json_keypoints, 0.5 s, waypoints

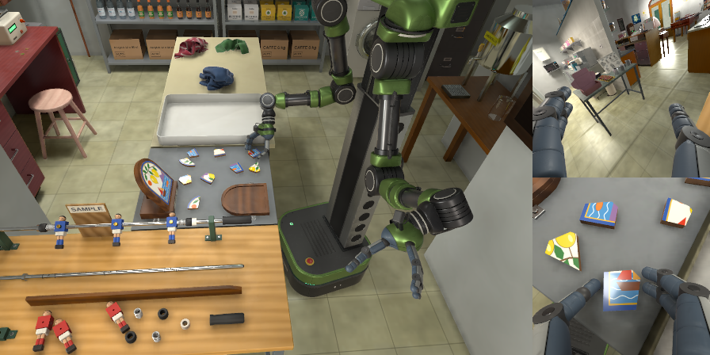R 381 -177 21, 55 16 -82, 40 -91 9, 56, tips 0 -37 145, 12 35 146, -12 36 146. L 387 738 418, 79 58 -18, 47 -77 -42, 126, tips 0 75 145, 12 -74 147, -12 -74 147. Base. Camera 769 1010 1082, -26 -67 -70, -95 32 4
{"right": {"points": [315.1, -196.4, 119.8, 365.7, -142.9, 17.8, 395.8, -211.9, 24.5], "thumb": [0.0, -37.1, 145.4], "index": [11.5, 35.4, 146.4], "middle": [-11.5, 35.8, 146.4]}, "left": {"points": [291.5, 667.8, 438.9, 421.3, 681.2, 387.0, 352.0, 794.2, 448.5], "thumb": [0.0, 75.2, 145.4], "index": [11.5, -74.1, 146.5], "middle": [-11.5, -74.1, 146.5]}, "base": [0.0, 0.0, 0.000]}

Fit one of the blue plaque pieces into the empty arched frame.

{"right": {"points": [314.4, -196.6, 118.5, 367.3, -148.1, 17.0, 393.1, -207.4, 22.8], "thumb": [0.0, -32.1, 145.4], "index": [11.5, 30.4, 146.4], "middle": [-11.5, 30.8, 146.4]}, "left": {"points": [291.4, 667.7, 438.7, 421.2, 681.1, 386.7, 351.9, 794.1, 448.3]}, "base": [-0.1, -0.1, 0.000]}
